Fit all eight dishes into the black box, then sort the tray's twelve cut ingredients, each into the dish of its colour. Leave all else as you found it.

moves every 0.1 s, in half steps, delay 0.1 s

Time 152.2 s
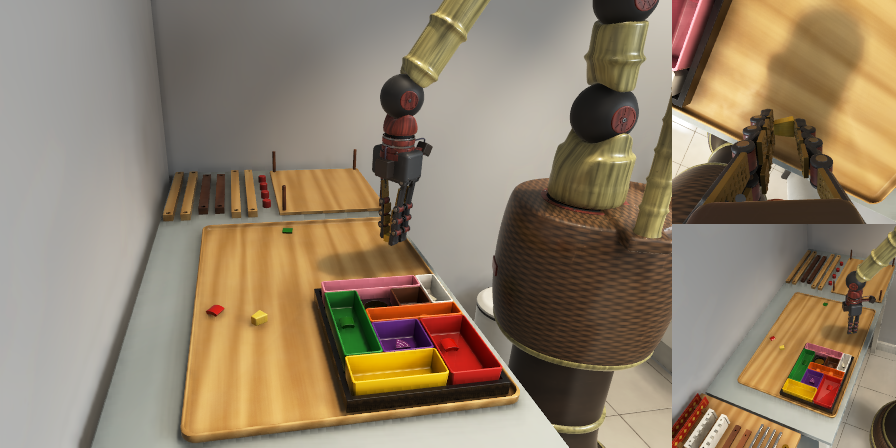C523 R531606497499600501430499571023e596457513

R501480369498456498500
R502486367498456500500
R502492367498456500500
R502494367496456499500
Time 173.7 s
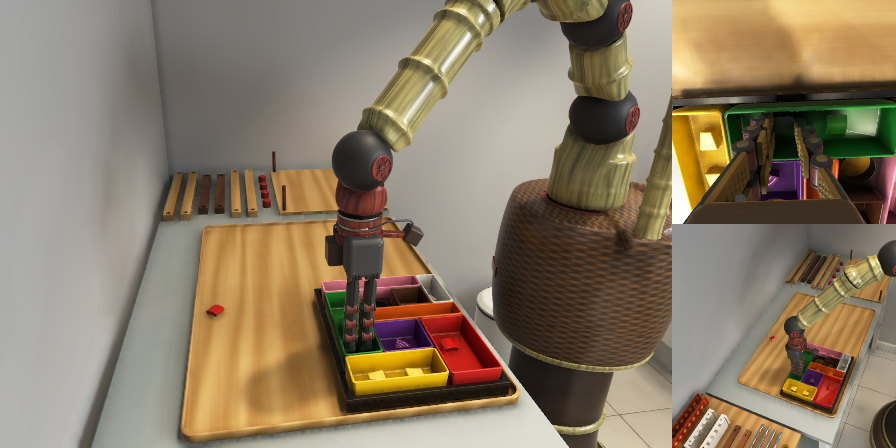C523 R510617421500600500481500598023e576482473

R502498502498500500500
hold
hold
hold
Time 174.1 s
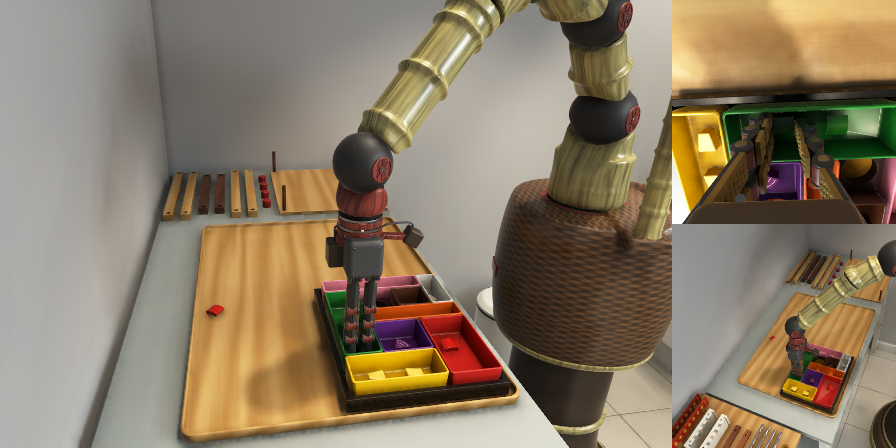C523 R510617421500600499482501598030e576483473

hold
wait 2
R504480501
R504464501
R502450500
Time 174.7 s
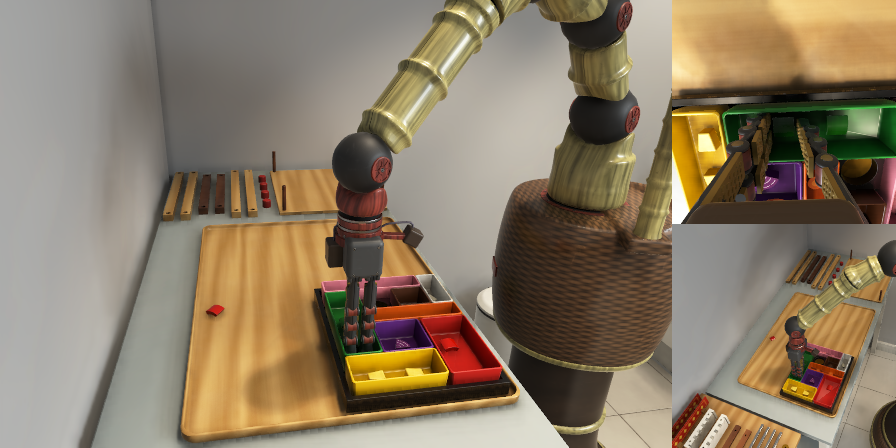C523 R510616421500600499482501598030e576482473

R499448504502500500503
R476448513500504500500
R450456523500510500500
R415470540500520500500
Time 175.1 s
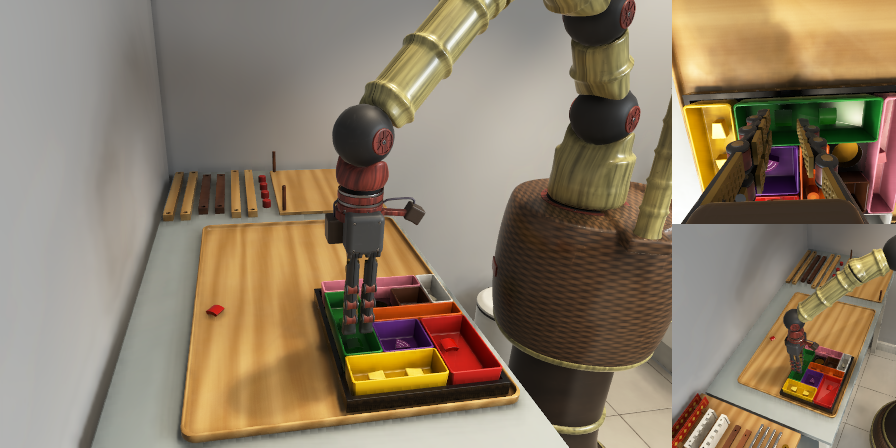C523 R507605423499600499483501599032e577478477

R390484551500528500500
R378494556500534500500
R376500556500536500500
R378506556502536502500
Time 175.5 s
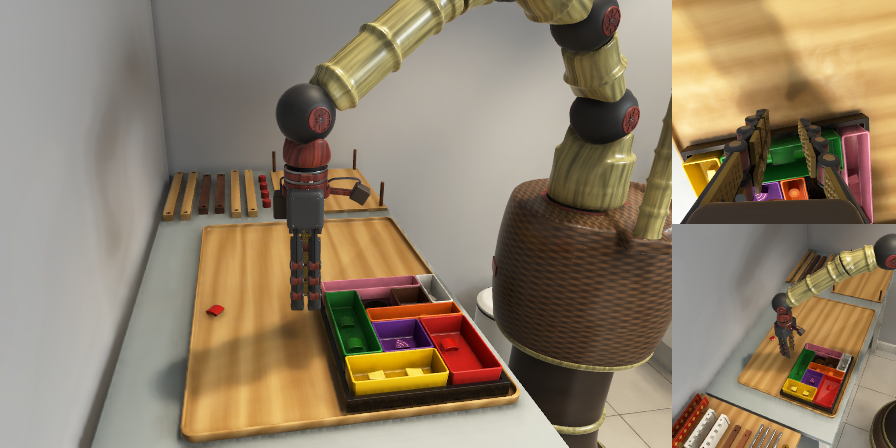C523 R487603431500600499501501600033e567484480

R378512556502534502500
R388518552502530502500
R399520547500524502500
R426520534500516502500
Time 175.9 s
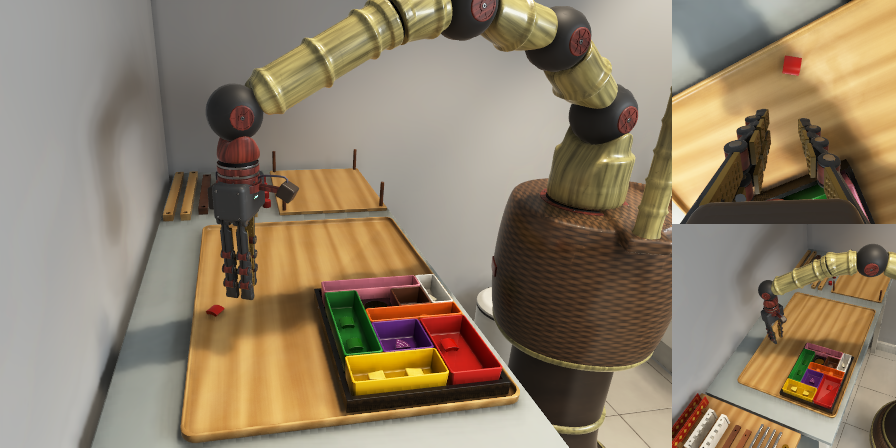C523 R461605442500600500525500597033e552500483

R456516523
R483506511501502504500
R497498503
R504494499500500502500
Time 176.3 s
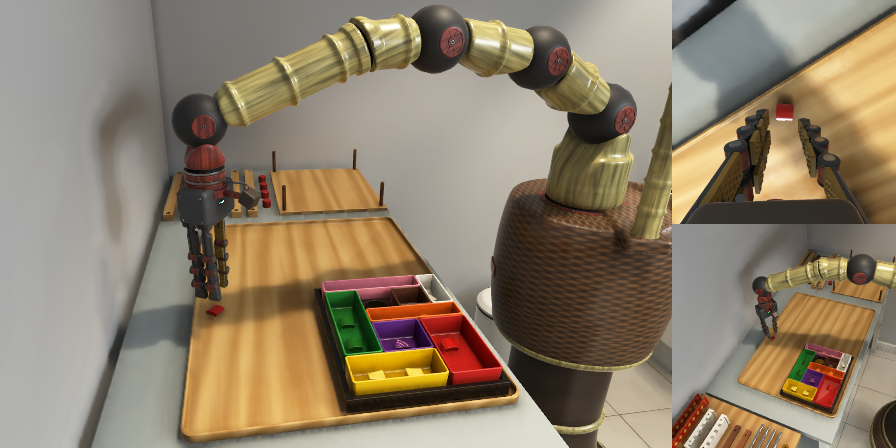C523 R450610448500600500532500595033e545511485

hold
hold
R503502503500506500497
R508506502500514500500
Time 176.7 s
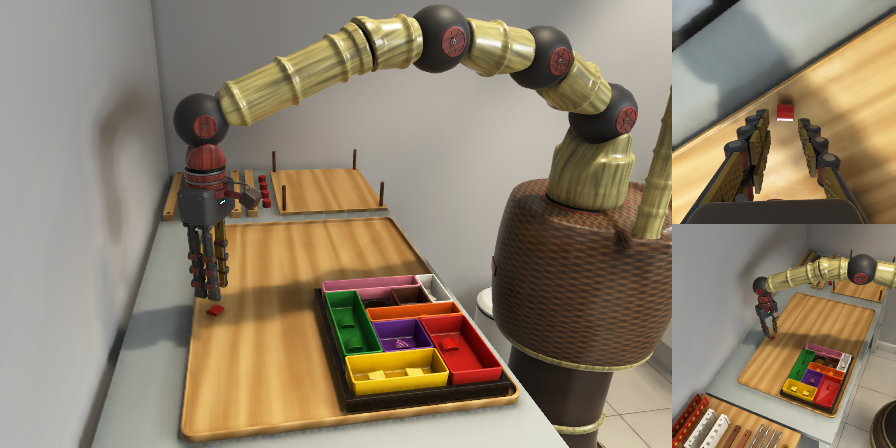C523 R450610447500600500532500595033e545511485

R510516502500514502500
R508522502500510502500
R506532501500506500500
R506538501
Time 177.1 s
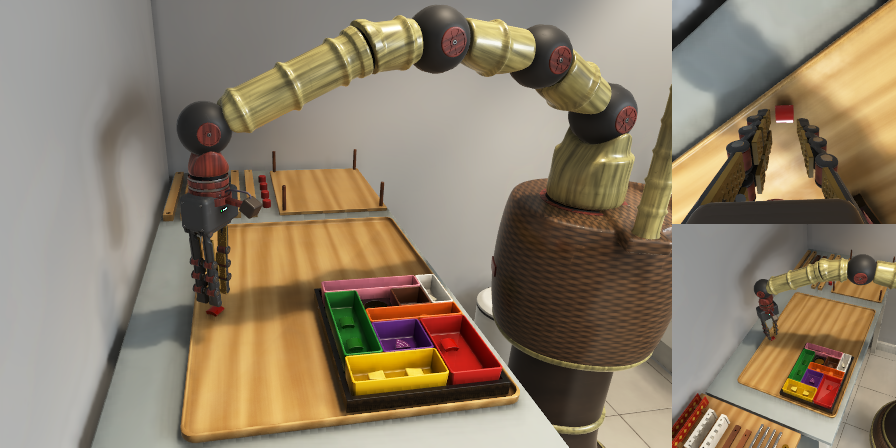C523 R450613447499600500540501592030e545511485

R504530501
R503514503
R503502503
hold
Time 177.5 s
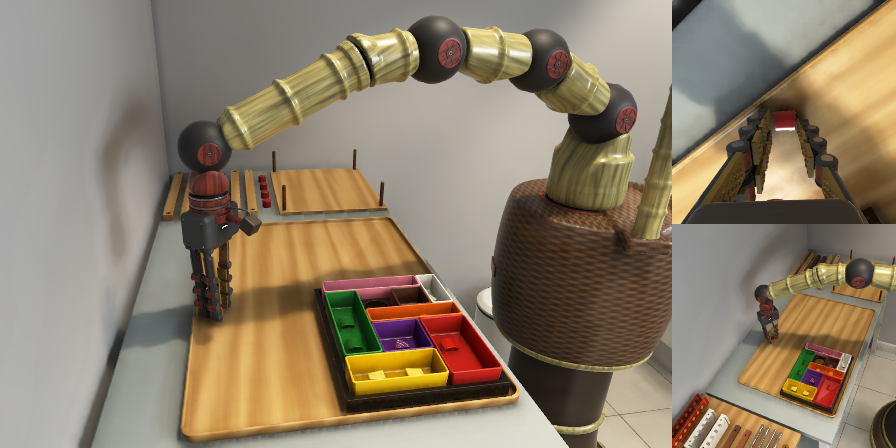C523 R451620447500600500541500591030e544515485

hold
R503496503500500500491
hold
hold
hold
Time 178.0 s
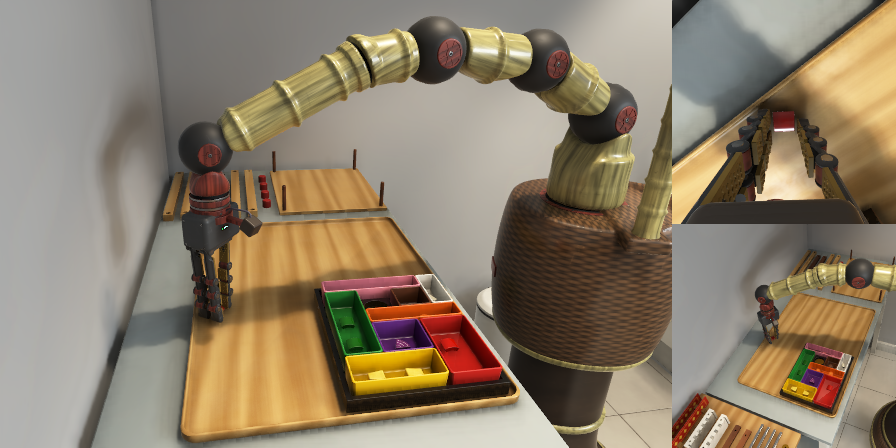C523 R451620447500600500541500591030e544515485

hold
hold
R504496501
hold
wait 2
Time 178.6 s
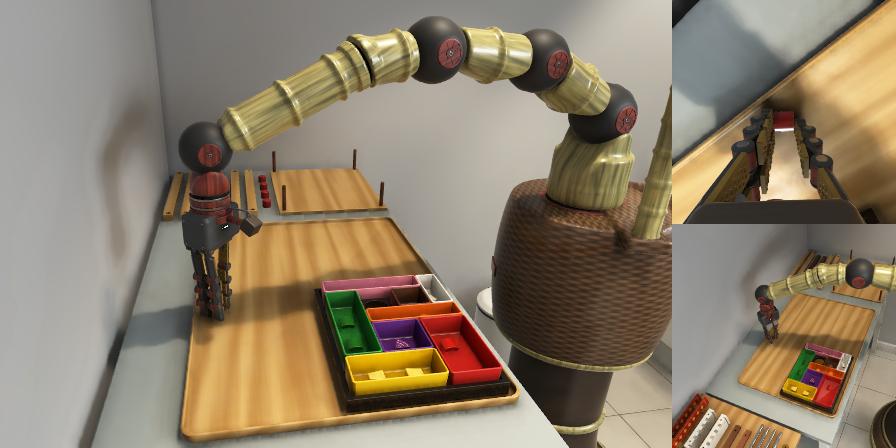C523 R451620447500600500541500591023e544515485

hold
hold
R505494503
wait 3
R504474501
R511450498
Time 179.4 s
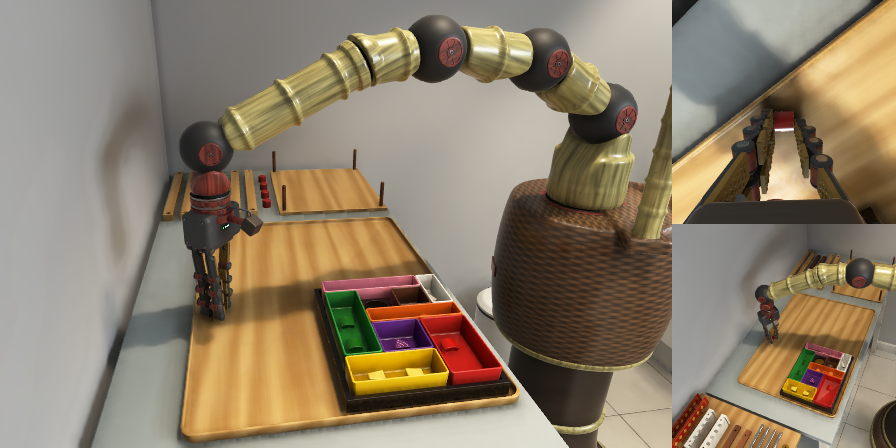C523 R451620447500600500541500591023e544514485

R538430488500496502500
R573430476500490502500
R601440464500484500500
R617456457500480498500
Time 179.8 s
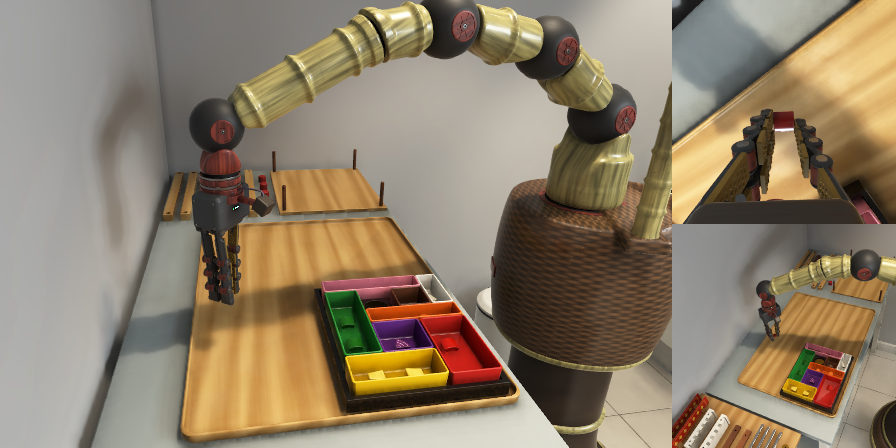C523 R458609445499600500538501593023e550502484

R623474454500478498500
R623482454500476498500
R625488455500476498500
R625490455500474498500
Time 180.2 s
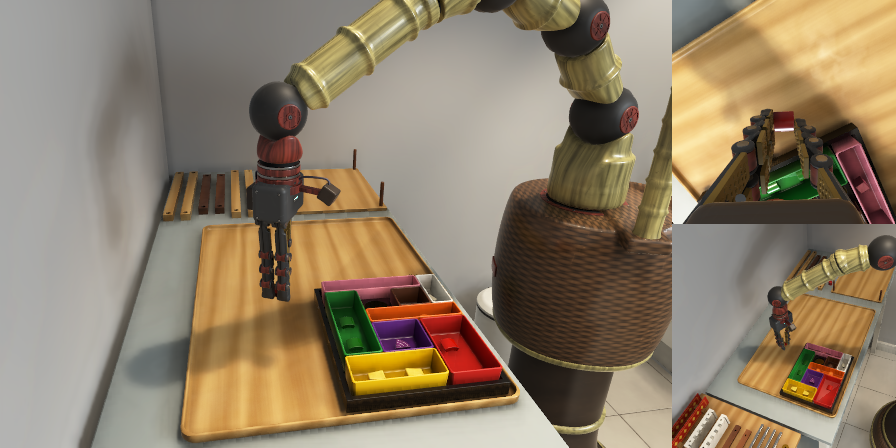C523 R482603435499600500523501597023e565485481

R626492453498474498500
R626494453498474498500
R625500455500476498500
R625502455500476498500
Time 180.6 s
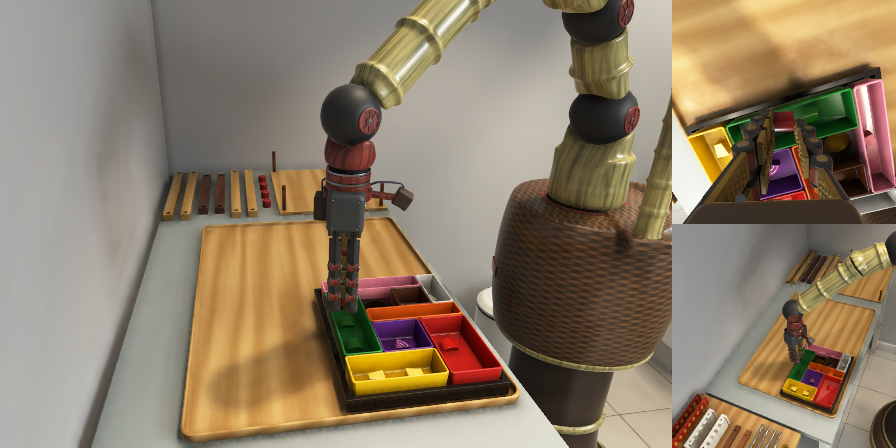C523 R508602425499600499505501600023e580475478

R624506452500478498500
R623508454498478498500
R614512458498482498500
R601512464498486500500
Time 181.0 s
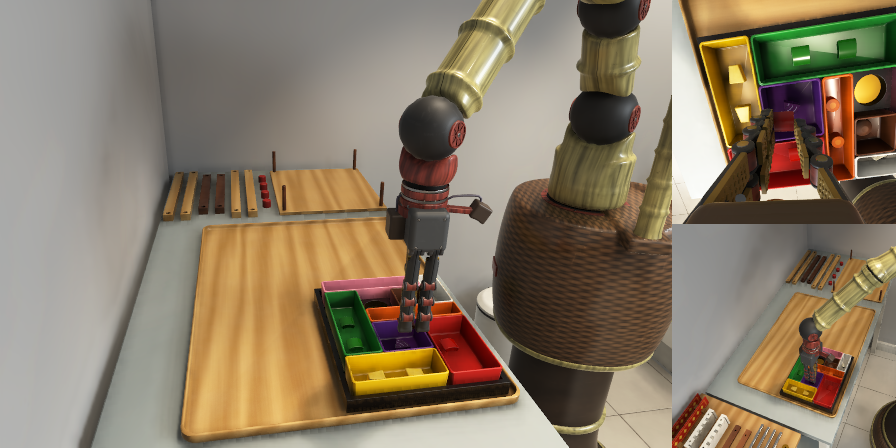C523 R533604415499600500489500599023e593469474

R574512472500490500500
R549510483
R522504493
R508500500498500498500
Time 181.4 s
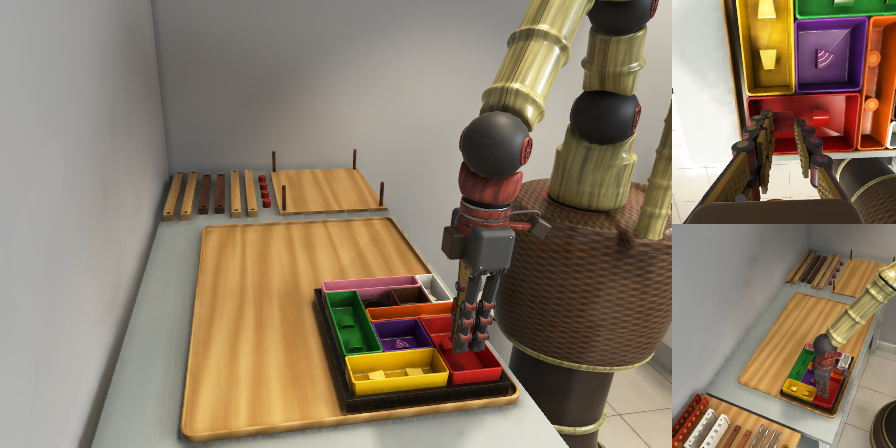C523 R550607409498600500481500598023e600468471

hold
hold
R503504503
R503514503
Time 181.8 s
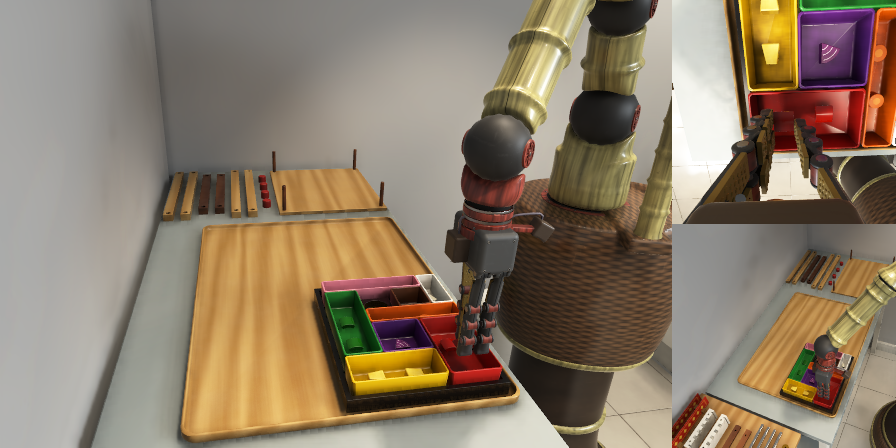C523 R550607409499600499481501598023e600468471

R502526502
R502530500
R502530502
R502524500
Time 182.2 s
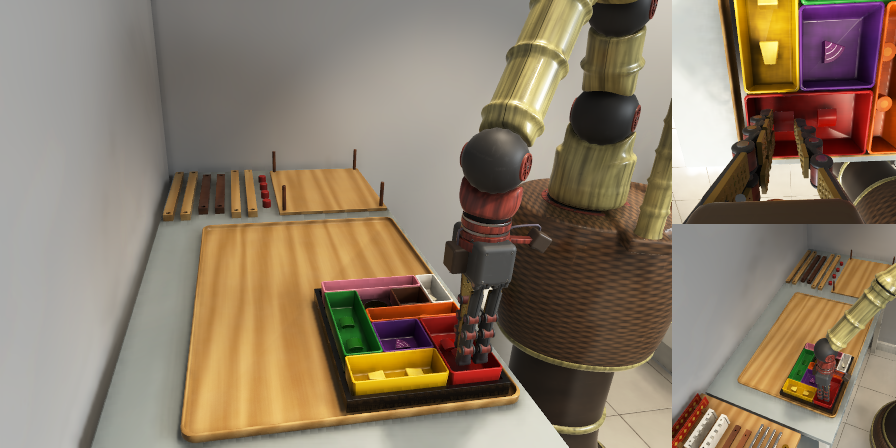C523 R550612409500600499481500598023e598471469

R502514502
R503508503498500500507
hold
R503498503500500500500
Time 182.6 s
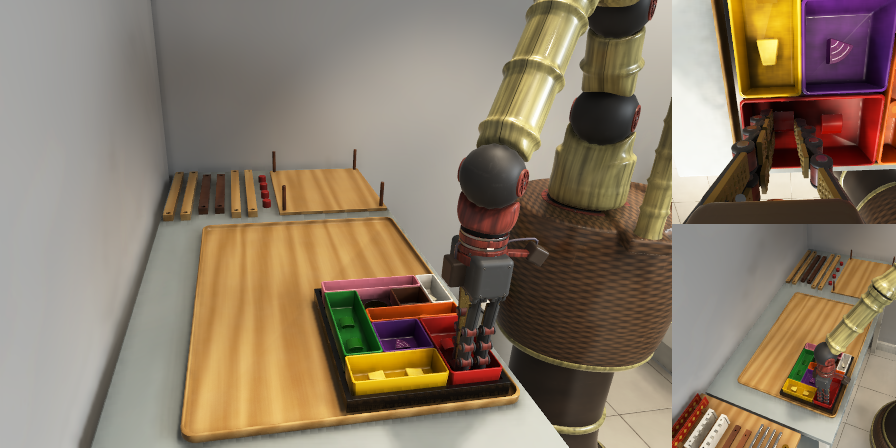C523 R550617409500600499481501598023e597473468

hold
hold
hold
hold
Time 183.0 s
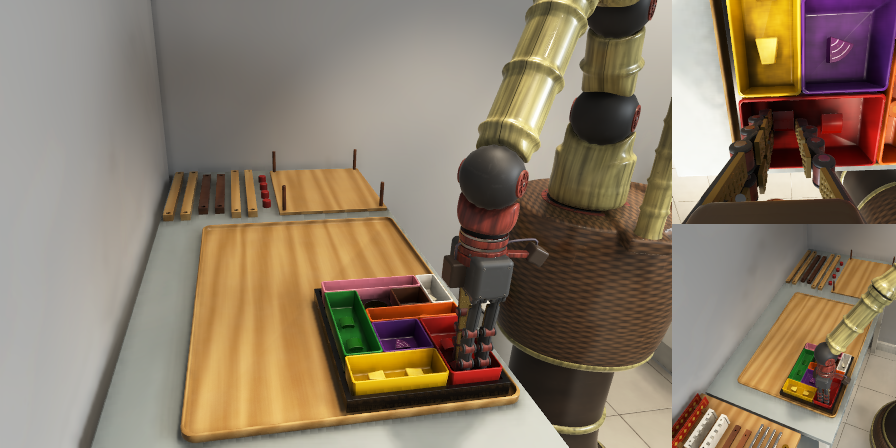C523 R550617409500600499481501598030e597473468

hold
R502478500
R502460500
R502442500
R501436504500500500540
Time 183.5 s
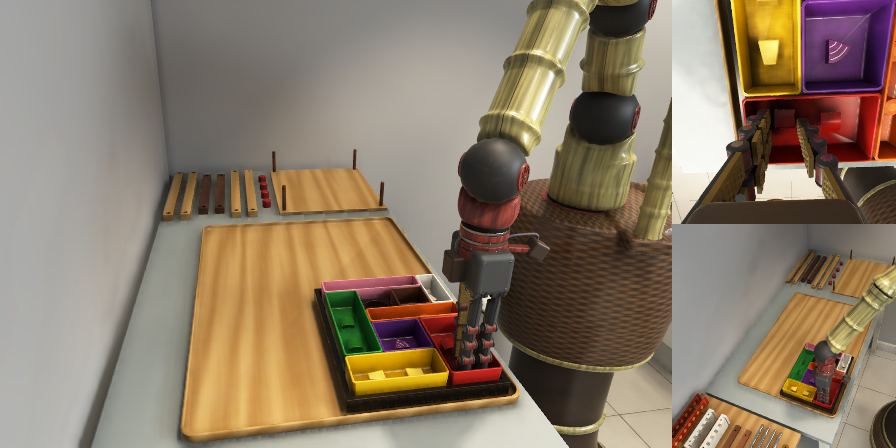C523 R550612409500600499481501598030e599470470

R497422505500500500540
R489412512500500500540
R473398527500500500540
R453388543500500500540
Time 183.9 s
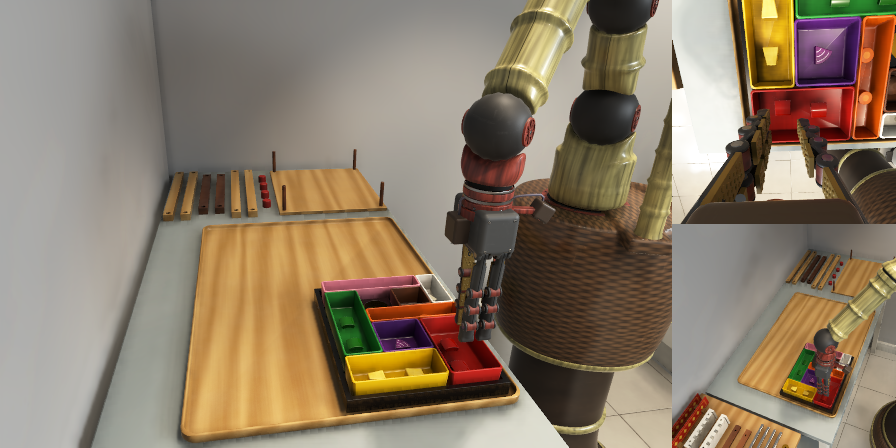C523 R549599410500600499481501598033e602464475

R440396554502500500540
R436414557502500500540
R448444548502500498540
R463466535502500498540
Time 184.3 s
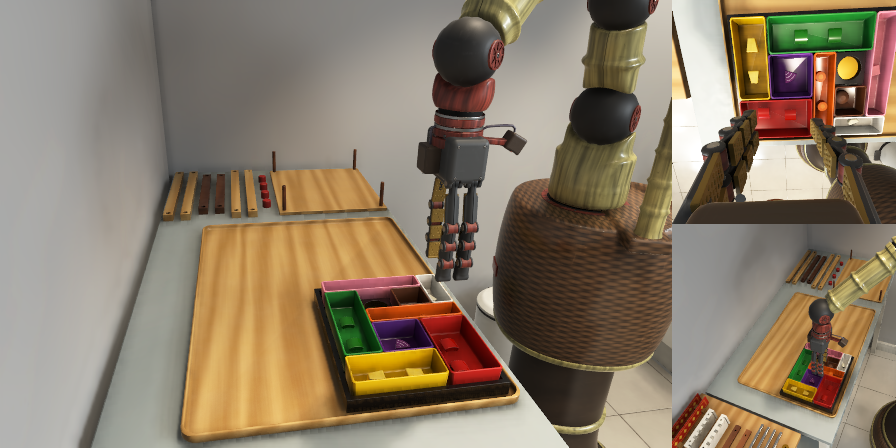C523 R536577421499600498481502598070e602456487

R481486518502500500540
R494492507502500502540
R503496503502500502540
hold
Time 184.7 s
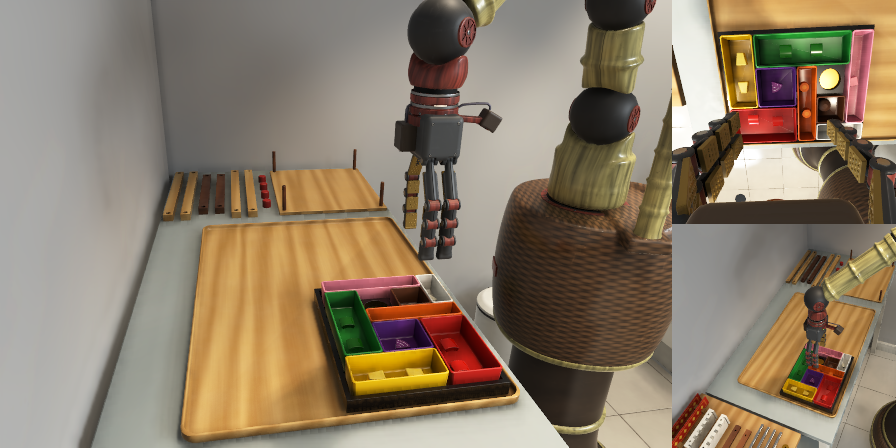C523 R533574424500600499481501598105e602456488

hold
hold
hold
hold
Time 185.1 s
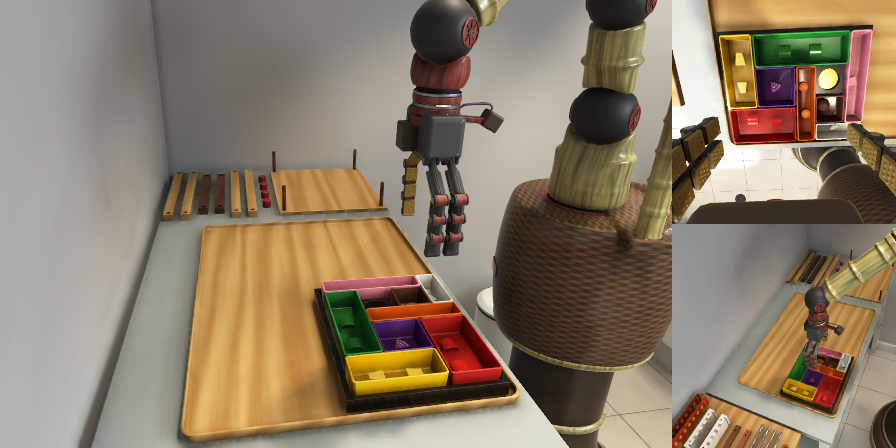C523 R533574424499600500481500598132e602456488

hold
hold
hold
hold
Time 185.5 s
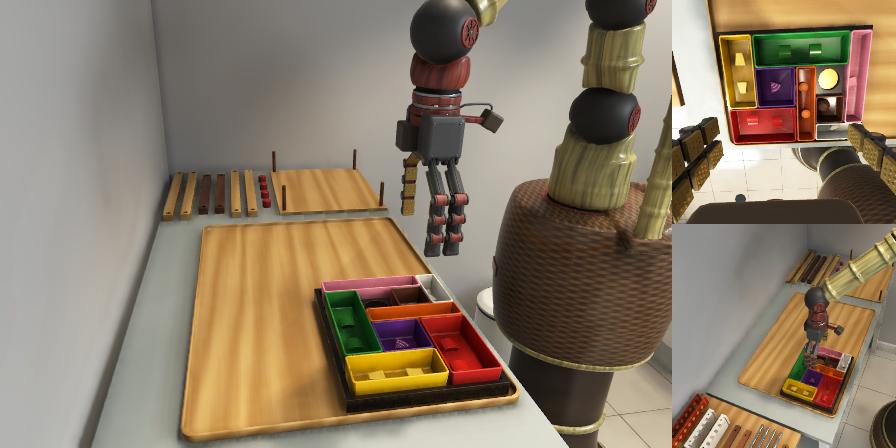C523 R533574424499600500481500598132e602456487

hold
hold
hold
hold
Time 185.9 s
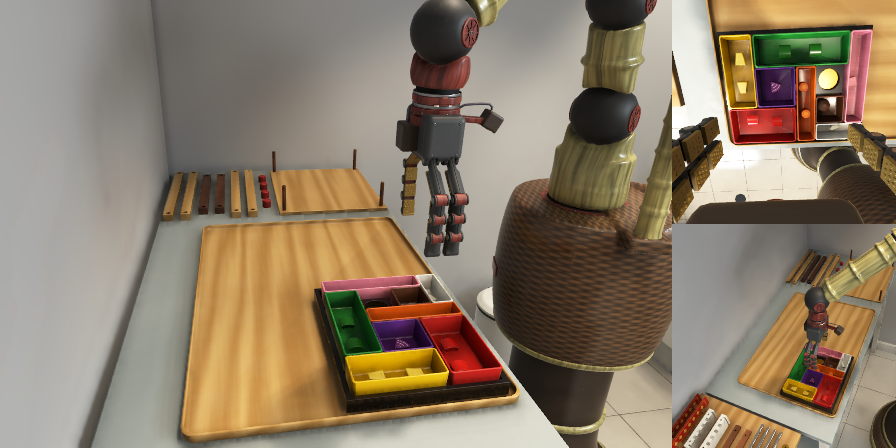C523 R533574424499600500481500598132e602456487

done
